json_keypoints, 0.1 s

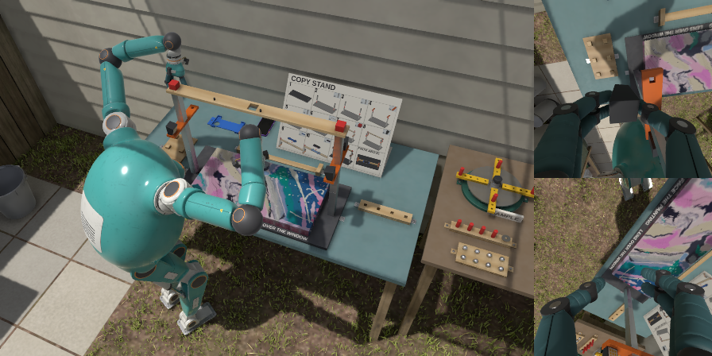R 357 -310 1087, 10 -3 -99, 35 93 1, 50, tips 0 -34 145, 12 33 147, -12 33 147. L 374 296 1121, -13 -4 -99, 28 -96 0, 25, tips 0 22 145, 12 -20 146, -12 -21 146. Base. Camera -264 -1220 2346, 38 54 -75, 78 -62 -4
{"right": {"points": [344.6, -306.6, 1206.0, 344.5, -342.3, 1086.2, 369.1, -277.2, 1087.0], "thumb": [0.0, -33.7, 145.4], "index": [11.5, 32.7, 146.5], "middle": [-11.5, 33.3, 146.9]}, "left": {"points": [389.6, 300.2, 1240.2, 380.6, 273.8, 1121.3, 367.7, 317.4, 1121.3], "thumb": [0.0, 22.1, 144.8], "index": [11.5, -20.4, 146.2], "middle": [-11.5, -20.5, 146.3]}, "base": [0.0, 0.0, 0.000]}

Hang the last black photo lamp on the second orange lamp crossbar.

{"right": {"points": [344.5, -306.9, 1206.0, 344.4, -342.4, 1086.2, 369.0, -277.4, 1087.1], "thumb": [0.0, -33.1, 145.1], "index": [11.5, 33.4, 146.4], "middle": [-11.5, 33.2, 147.0]}, "left": {"points": [400.3, 277.7, 1241.7, 392.1, 257.4, 1122.7, 380.5, 286.0, 1122.6], "thumb": [0.0, -2.0, 134.8], "index": [11.5, 2.4, 136.5], "middle": [-11.5, 1.2, 137.4]}, "base": [-0.1, -0.1, 0.000]}
